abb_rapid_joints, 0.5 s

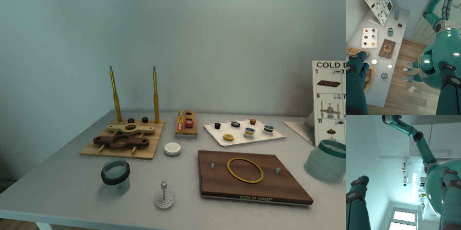R joints 10 61 79 142 -17 56 -8, 119 -216 1349, 14 98 16, 5 15 -99, 126, tips 0 -75 146, 12 74 147, -12 74 147. L joints 112 55 -29 77 -49 107 -101, 379 85 1381, -16 -67 -72, -98 5 17, 126, tips 0 75 145, 12 -74 147, -12 -74 147. Torso joints 468. Base. Head -9 24. Camera 199 -14 1052, 90 -14 -41, -15 -99 0
T_ROB_R: MoveAbsJ [9.6,61.3,78.6,142.1,-17.2,55.9,-7.8], vmax, fine, tool0;
T_ROB_R: g_MoveTo 126.1;
T_ROB_R: Set_thumb [0.0,-74.9,145.6];
T_ROB_R: Set_index [11.5,73.7,146.7];
T_ROB_R: Set_middle [-11.5,73.7,146.7];
T_ROB_L: MoveAbsJ [111.9,54.8,-28.7,76.9,-48.8,106.8,-100.6], vmax, fine, tool0;
T_ROB_L: g_MoveTo 126.1;
T_ROB_L: Set_thumb [0.0,75.1,145.4];
T_ROB_L: Set_index [11.5,-74.1,146.5];
T_ROB_L: Set_middle [-11.5,-74.1,146.5];
Set_torso [468.1];
Set_base [0.0,0.0,0.0];
Set_head [-8.6,24.0];

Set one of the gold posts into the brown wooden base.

T_ROB_R: MoveAbsJ [-0.1,69.0,63.0,141.0,-1.1,27.3,27.8], vmax, fine, tool0;
T_ROB_R: Set_index [11.5,73.6,146.8];
T_ROB_R: Set_middle [-11.5,73.6,146.8];
T_ROB_L: MoveAbsJ [112.0,54.8,-28.6,76.9,-48.8,106.8,-100.5], vmax, fine, tool0;
Set_base [-0.2,0.1,0.0];
